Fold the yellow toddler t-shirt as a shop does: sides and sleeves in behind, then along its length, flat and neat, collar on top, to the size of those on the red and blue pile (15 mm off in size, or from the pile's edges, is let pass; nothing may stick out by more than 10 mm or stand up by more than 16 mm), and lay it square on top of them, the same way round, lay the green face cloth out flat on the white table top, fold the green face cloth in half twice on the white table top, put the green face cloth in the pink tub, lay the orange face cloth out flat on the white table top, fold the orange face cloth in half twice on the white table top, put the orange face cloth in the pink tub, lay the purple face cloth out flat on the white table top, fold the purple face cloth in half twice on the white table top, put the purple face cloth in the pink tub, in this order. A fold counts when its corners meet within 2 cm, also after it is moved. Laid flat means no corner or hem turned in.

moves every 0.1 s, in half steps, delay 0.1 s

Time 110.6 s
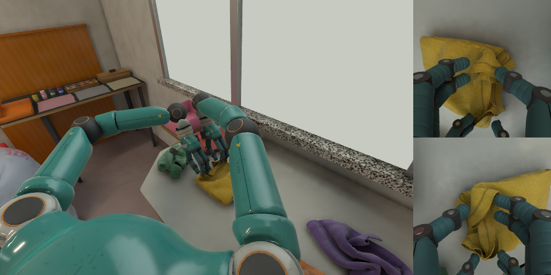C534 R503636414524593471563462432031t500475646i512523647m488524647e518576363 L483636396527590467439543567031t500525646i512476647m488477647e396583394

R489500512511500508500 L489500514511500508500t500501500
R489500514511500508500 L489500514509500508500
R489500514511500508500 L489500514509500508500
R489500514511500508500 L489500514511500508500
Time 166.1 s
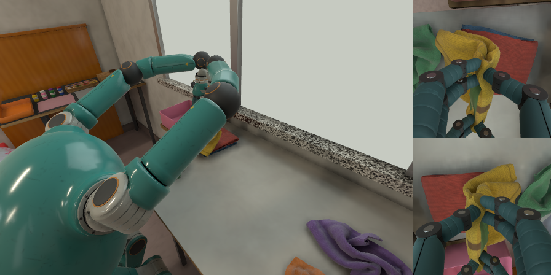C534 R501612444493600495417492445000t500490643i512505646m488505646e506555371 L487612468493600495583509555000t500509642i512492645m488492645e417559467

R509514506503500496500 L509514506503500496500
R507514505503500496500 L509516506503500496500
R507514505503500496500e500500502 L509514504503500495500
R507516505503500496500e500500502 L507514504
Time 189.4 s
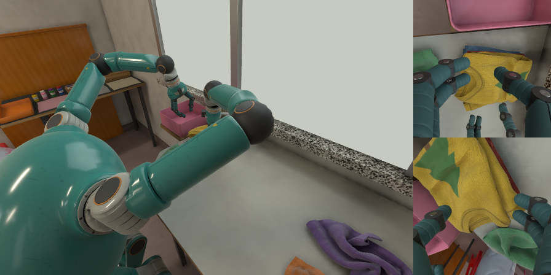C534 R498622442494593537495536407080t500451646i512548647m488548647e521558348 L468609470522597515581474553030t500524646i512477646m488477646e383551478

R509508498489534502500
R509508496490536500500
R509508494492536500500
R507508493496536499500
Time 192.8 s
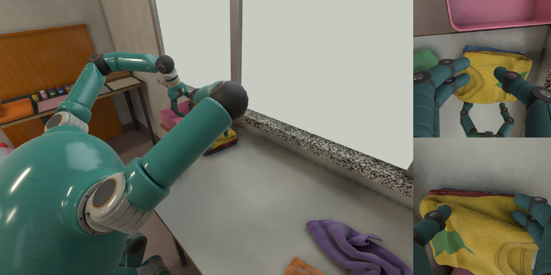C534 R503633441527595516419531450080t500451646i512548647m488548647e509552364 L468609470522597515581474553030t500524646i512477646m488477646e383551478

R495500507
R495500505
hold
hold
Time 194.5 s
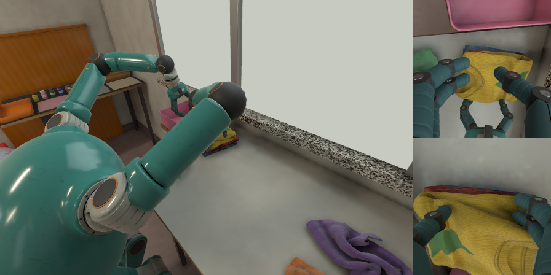C534 R502635442527595516419531450080t500451646i512548647m488548647e509553366 L468609470522597515581474553030t500524646i512477646m488477646e383551478

hold
hold
hold
hold
Rm500501500
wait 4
R500496500
R500492500
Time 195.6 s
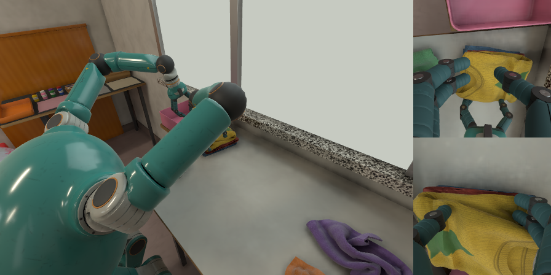C534 R502635442526595516419531450080t500451646i512548647m488548647e509553366 L468609470522597515581474553030t500524646i512477646m488477646e383551478

R500488500
R500486500
R500484500
R502484500
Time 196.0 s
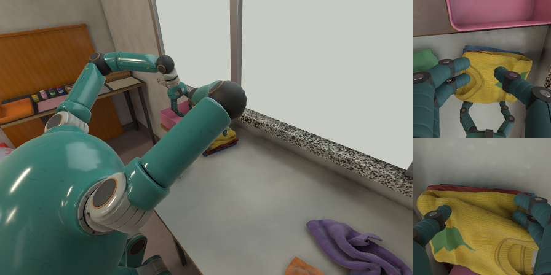C534 R502632442526595516419531450080t500451646i512548647m488548647e509552365 L468609470522597514581474553030t500524646i512477646m488477646e383551478

R502482500
R502482502m500499500
R504482503
R506484501
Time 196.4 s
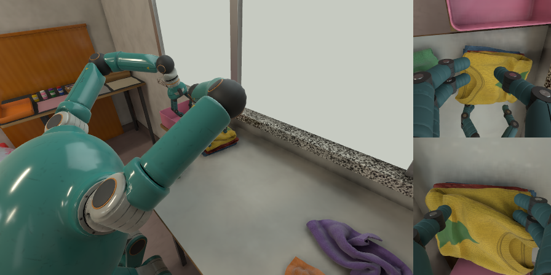C534 R502629442527595516419531450080t500451646i512548647m488548647e509551365 L468609470522597515581474553030t500524646i512477646m488477646e383551478

R508486502
R509486504
R509486504
R510488502
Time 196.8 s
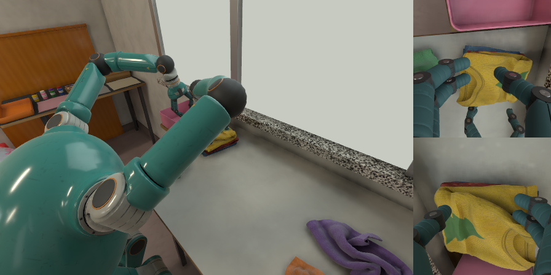C534 R504625443527595516419531450080t500451646i512548647m488548647e509550364 L468609470522597515581474553030t500524646i512477646m488477646e383551478

R510490502
R508492502
R504496501
hold
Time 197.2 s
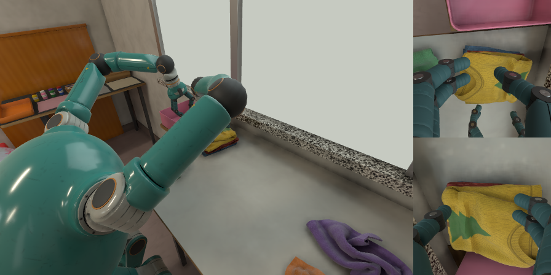C534 R506623443527595516419531450080t500451646i512548647m488548647e509549363 L468609470522597514581474553030t500524646i512477646m488477646e383551478

hold
hold
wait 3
R499502496502500498500
R496504489503500495500
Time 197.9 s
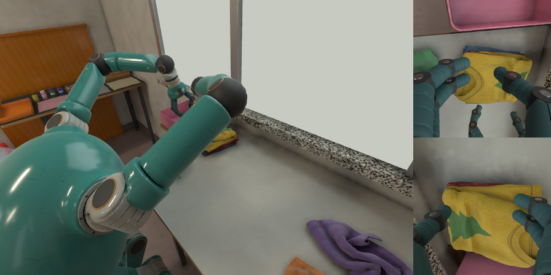C534 R506623443527595516419531450080t500451646i512548647m488548647e509549363 L468609470522597514581474553030t500524646i512477646m488477646e383551478

R495508485504500493500
R495510485506500491500
R495512485506500491500
R497514485506500491500
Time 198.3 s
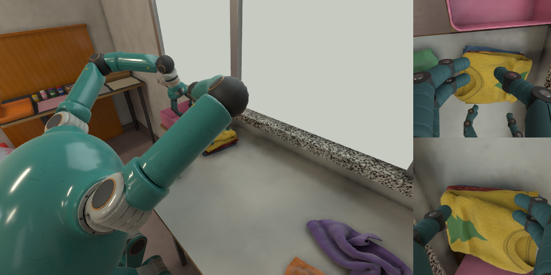C534 R505625440532593520421538452080t500451646i512548647m488548647e509548361 L468609470522597514581474553030t500524646i512477646m488477646e383551478

R498516491504500493500e507508497
R497518495504500493500e510516502
R498520498
R500518500
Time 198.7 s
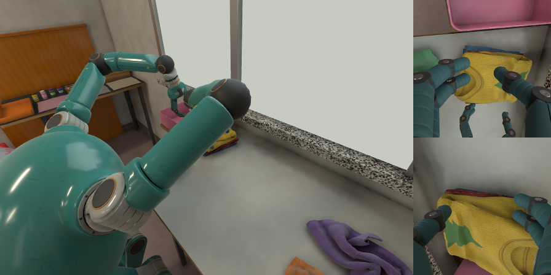C534 R504629438537590523423544453080t500451646i512548647m488548647e510549360 L468609470522597514581474553030t500524646i512477646m488477646e383551478

R500518500
R500516500
R500510500
hold
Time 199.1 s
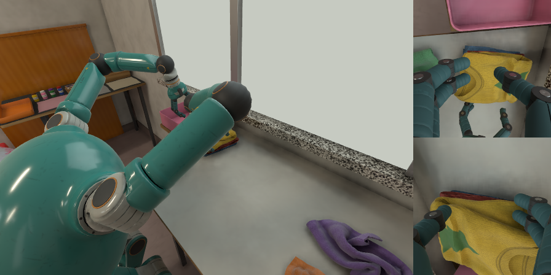C534 R504632438537590523423544453079t500451646i512548647m488548647e511551361 L468609470522597514581474553030t500524646i512477646m488477646e383551478

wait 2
R500500502
R497500505
R496500507
R496500507
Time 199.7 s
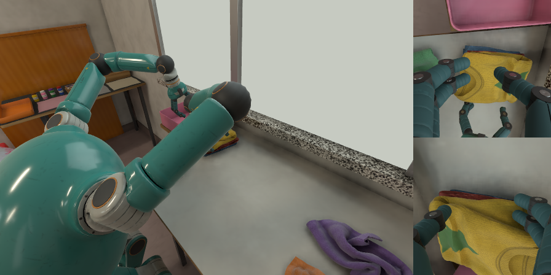C534 R504632439537590523423544453079t500451646i512548647m488548647e511551362 L468609470522597515581474553030t500524646i512477646m488477646e383551478

R495500507
R494500509
R494500509
R494500509
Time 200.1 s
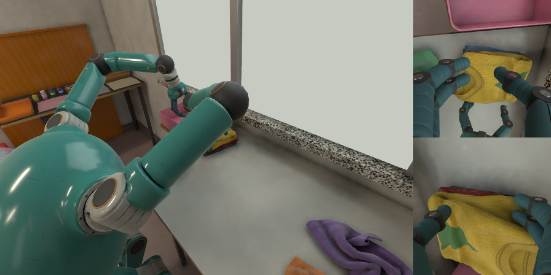C534 R503632441537590523423544453079t500451646i512548647m488548647e510552364 L468609470522597515581474553030t500524646i512477646m488477646e383551478

R494500509m500501500
R494500509
R495500507
R497500505
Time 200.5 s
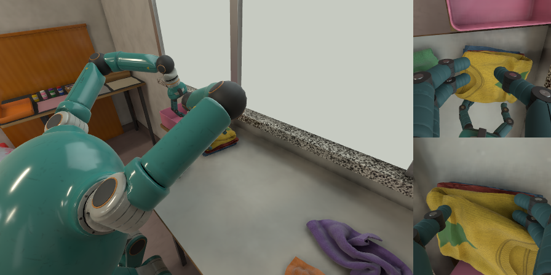C534 R502632443537590523423544453080t500451646i512548647m488548647e509552365 L468609470522597515581474553030t500524646i512477646m488477646e383551478

hold
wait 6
R500502500
R500504500
R500506500
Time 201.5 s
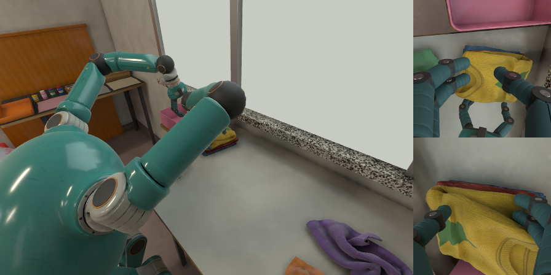C534 R501632443537590523423544453080t500451646i512548647m488548647e509552366 L468609470522597515581474553030t500524646i512477646m488477646e383551478

R500508502
R500508502
R500508500
R500506500
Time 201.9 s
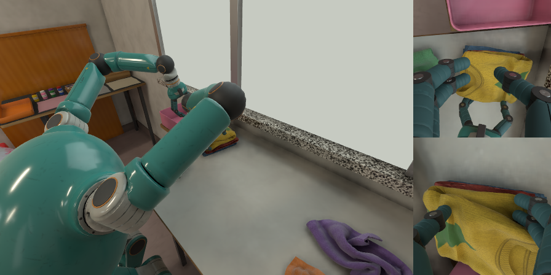C534 R501634443537590523423544453080t500451646i512548647m488548647e509553367 L468609470522597515581474553030t500524646i512477646m488477646e383551478

R500506500
hold
hold
hold
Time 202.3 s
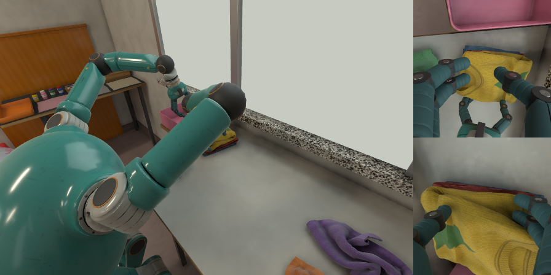C534 R501635443537590523423544453079t500451646i512548647m488547646e509553367 L468609470522597515581474553030t500524646i512477646m488477646e383551478

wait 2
Rm500502501
R500502500
R500506500
R500508500
R500510500m500503500
hold
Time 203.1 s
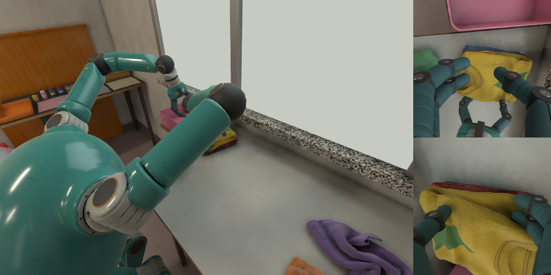C534 R501635443537590523423544453079t500451646i512548647m488547647e509554367 L468609470522597515581474553030t500524646i512477646m488477646e383551478

hold
R500506500
Rm500504499
Rm500505499
R500502500 L504502501
R500494500 L508504500500502498500
R502486500i500501500 L513508498503502495500
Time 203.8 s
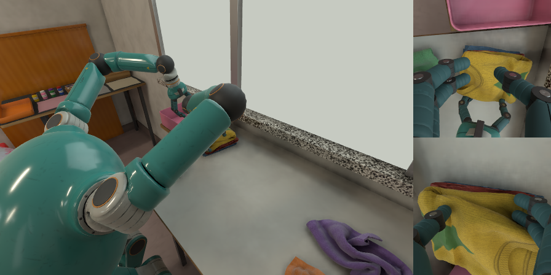C534 R501636443537590523423543453079t500451646i512548647m488547646e509554367 L468609470522597515581474553030t500524646i512477646m488477646e383551478

R502482500m500504500 L515510497503502495500
R500478500 L517512497503502495500
R500474500e493482495 L519514498504504493500
R502472498m500499501 L519516498504504493500
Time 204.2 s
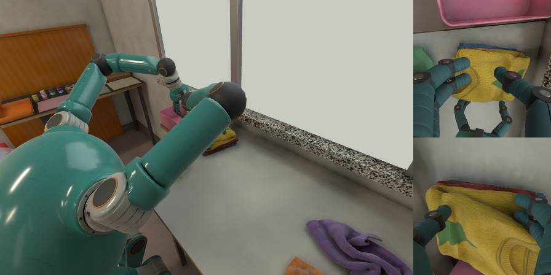C534 R501632443537590523423544453081t500451646i512548647m488551646e509552366 L471611470525595516580470551030t500524646i512477646m488477646e385551479

R504472499m500497501 L517518497503502496500
R506474499 L517518497502500498500
R508474500m500498500 L519518498
R510474500 L517520497
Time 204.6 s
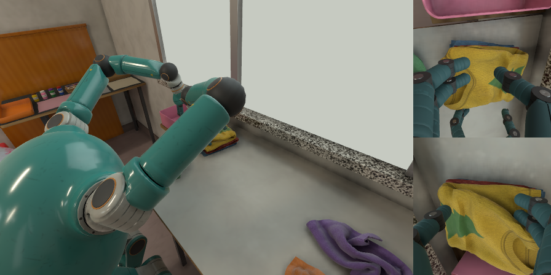C534 R502626443537590523423544453080t500451646i512548647m488549647e508549364 L475614469529594518580466549030t500524646i512477646m488477646e387553479

R514476501 L515520497
R516478501 L515520497
R516480501 L513518496
R514482501 L511516498
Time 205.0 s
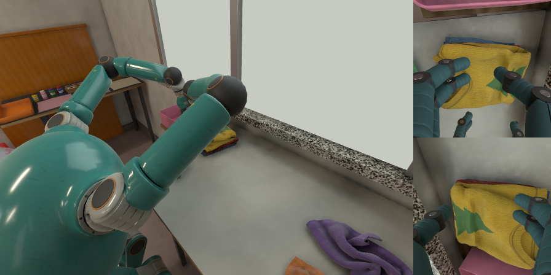C534 R505621443537590523423544453080t500451646i512548647m488548647e509548362 L479619468529594518580466549030t500524646i512477646m488477646e391555478

R512486500 L509514498e511500496
R510490500 L505510497
L502504498
hold
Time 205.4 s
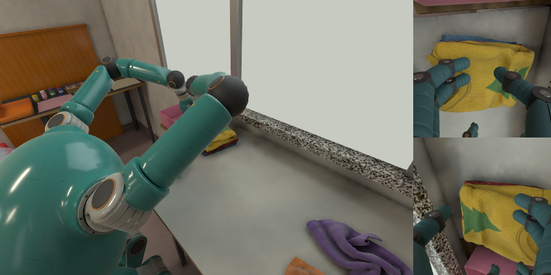C534 R508617443537590523423544453080t500451646i512548647m488548647e509547360 L481622468529594518580466549030t500524646i512477646m488477646e394555478

hold
hold
L498504502
L497510504
L497516504
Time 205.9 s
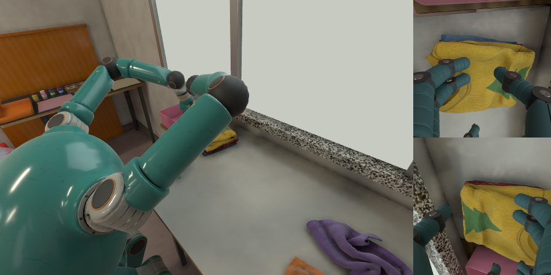C534 R508617443537590523423544453080t500451646i512548647m488548647e509547360 L481622468529594518580466549030t500524646i512477646m488477646e394555478

L499518504
L499518504
L498520502
L498522502
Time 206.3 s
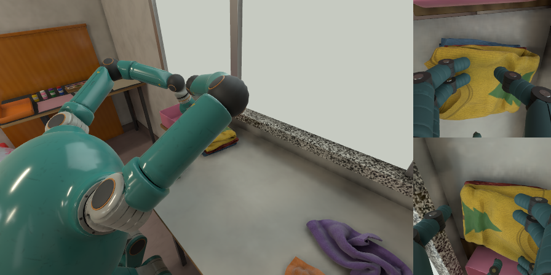C534 R508617443537590523423544453080t500451646i512548647m488548647e509547360 L480626469529594518580466549030t500524646i512477646m488477646e394557479

L500522500
L502520500
L500518500
L500516500
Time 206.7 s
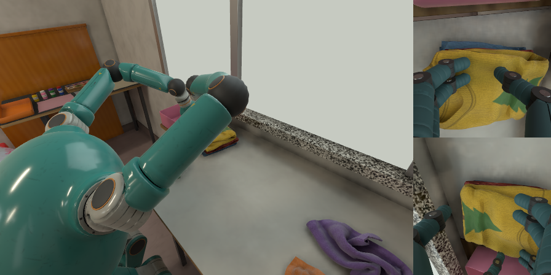C534 R508617443537590523423544453080t500451646i512548647m488548647e509547360 L480631469529594518580466549030t500524646i512477646m488477646e394559479

L500514500
hold
hold
hold
